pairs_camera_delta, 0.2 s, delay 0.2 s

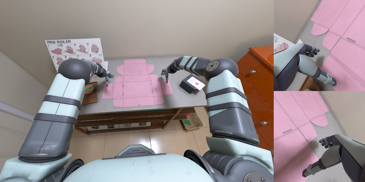R 223 -106 813, 3 69 72, -20 -70 68, 81, tips 13 -10 103, 18 89 104, 3 90 105, -11 90 102. L -219 -78 789, 0 69 72, -5 72 -69, 81, tips 13 10 103, 18 -89 104, 3 -90 105, -11 -90 102. Base. Head -4 56. Camera 1493, 0 -56 -83

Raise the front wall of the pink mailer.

R: position x=-1 y=+0 z=-1 rotation rx=+0.1 ry=+0.0 rz=+0.0 | L: position x=+2 y=-1 z=+5 rotation rx=+0.0 ry=+0.2 rz=+0.4 | base forward=+0 left=+0 turn_left=+0.0
